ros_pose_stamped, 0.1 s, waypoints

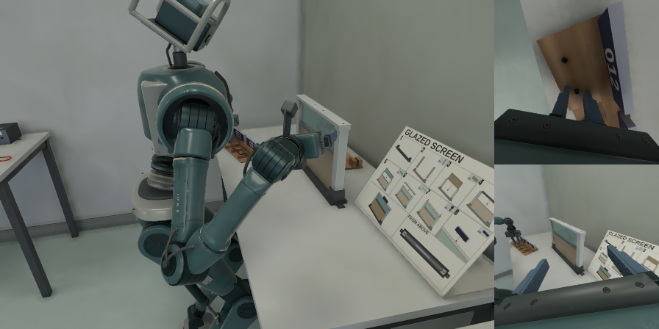R 301 -291 336, 60 79 -14, 79 -55 25, 110. L 204 546 37, 1 0 -100, 95 -32 1, 26. Base. Camera 49 -962 608, 14 89 -43, 98 -18 -5
right_pose: {position: {x: 0.3014, y: -0.2908, z: 0.3359}, orientation: {x: -0.629, y: -0.420, z: -0.618, w: 0.215}}
right_gripper: {position: 0.1100}
left_pose: {position: {x: 0.2044, y: 0.5456, z: 0.0366}, orientation: {x: 0.811, y: 0.585, z: 0.006, w: 0.002}}
left_gripper: {position: 0.0256}
base: {forward: 0.0000, left: 0.0000, turn_left: 0.000}

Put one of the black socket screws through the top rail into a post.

right_pose: {position: {x: 0.3015, y: -0.2909, z: 0.3364}, orientation: {x: -0.629, y: -0.420, z: -0.618, w: 0.215}}
left_pose: {position: {x: 0.2044, y: 0.5456, z: 0.0316}, orientation: {x: 0.813, y: 0.582, z: 0.006, w: 0.004}}
base: {forward: -0.0001, left: 0.0002, turn_left: 0.000}
